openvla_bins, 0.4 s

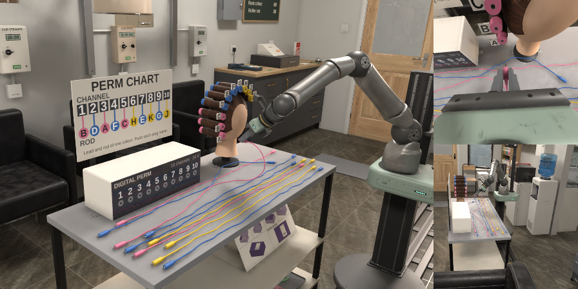R 106 -23 1513, -57 51 64, 63 -23 74, 11. Base. Camera 1429, 4 -95 -32

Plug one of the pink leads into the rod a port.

107 124 141 128 128 129 0 128 128 128
